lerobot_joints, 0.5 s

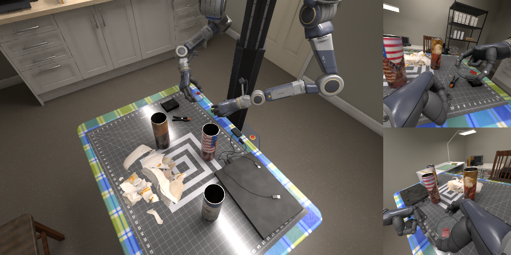R joints 4 -49 36 112 89 -61 -34, 229 -237 146, 20 68 -70, 96 -27 0, 66, tips 15 7 124, 24 89 125, 7 87 125, -10 41 61, -22 40 55. L joints 40 35 -129 87 0 -2 85, 244 -148 91, -38 -64 -66, -77 62 -15, 0, tips 21 -44 80, 18 -46 124, 6 -44 74, -10 -40 66, -22 -39 59. Torso joints 683. Camera 1061 -92 909, -62 -13 -77, -21 98 0
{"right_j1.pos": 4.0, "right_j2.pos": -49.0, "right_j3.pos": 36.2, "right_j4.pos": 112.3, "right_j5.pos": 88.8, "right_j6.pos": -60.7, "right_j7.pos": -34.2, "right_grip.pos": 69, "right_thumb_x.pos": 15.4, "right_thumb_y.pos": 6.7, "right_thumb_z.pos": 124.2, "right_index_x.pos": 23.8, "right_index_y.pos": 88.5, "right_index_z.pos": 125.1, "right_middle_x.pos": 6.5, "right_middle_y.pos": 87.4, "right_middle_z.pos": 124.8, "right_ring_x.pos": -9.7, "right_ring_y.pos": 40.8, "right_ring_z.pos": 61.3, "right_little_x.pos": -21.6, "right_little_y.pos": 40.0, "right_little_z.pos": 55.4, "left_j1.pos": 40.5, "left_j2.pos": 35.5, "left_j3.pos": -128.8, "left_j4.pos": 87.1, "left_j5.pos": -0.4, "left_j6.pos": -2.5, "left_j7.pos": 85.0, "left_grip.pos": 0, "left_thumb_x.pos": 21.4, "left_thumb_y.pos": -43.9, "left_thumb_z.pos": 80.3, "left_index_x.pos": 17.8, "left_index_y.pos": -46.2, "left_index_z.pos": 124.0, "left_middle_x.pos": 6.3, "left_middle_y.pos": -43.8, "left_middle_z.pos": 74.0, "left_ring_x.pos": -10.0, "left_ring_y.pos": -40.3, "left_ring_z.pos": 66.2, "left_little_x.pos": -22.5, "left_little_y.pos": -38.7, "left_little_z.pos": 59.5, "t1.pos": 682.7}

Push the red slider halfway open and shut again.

{"right_j1.pos": -4.3, "right_j2.pos": -43.8, "right_j3.pos": 44.2, "right_j4.pos": 132.5, "right_j5.pos": 74.8, "right_j6.pos": -64.5, "right_j7.pos": -1.8, "right_grip.pos": 53, "right_thumb_x.pos": 15.8, "right_thumb_y.pos": 10.4, "right_thumb_z.pos": 124.2, "right_index_x.pos": 23.4, "right_index_y.pos": 84.8, "right_index_z.pos": 125.2, "right_middle_x.pos": 6.8, "right_middle_y.pos": 86.8, "right_middle_z.pos": 124.8, "right_ring_x.pos": -9.7, "right_ring_y.pos": 40.7, "right_ring_z.pos": 61.0, "right_little_x.pos": -21.3, "right_little_y.pos": 40.1, "right_little_z.pos": 55.4, "left_j1.pos": 44.2, "left_j2.pos": 38.6, "left_j3.pos": -131.1, "left_j4.pos": 88.7, "left_j5.pos": 2.3, "left_j6.pos": 0.8, "left_j7.pos": 87.5, "left_grip.pos": 0, "left_thumb_x.pos": 21.4, "left_thumb_y.pos": -44.2, "left_thumb_z.pos": 80.8, "left_index_x.pos": 17.1, "left_index_y.pos": -47.2, "left_index_z.pos": 124.4, "left_middle_x.pos": 6.3, "left_middle_y.pos": -43.8, "left_middle_z.pos": 73.9, "left_ring_x.pos": -10.0, "left_ring_y.pos": -40.3, "left_ring_z.pos": 66.7, "left_little_x.pos": -22.1, "left_little_y.pos": -39.0, "left_little_z.pos": 59.2, "t1.pos": 682.7}
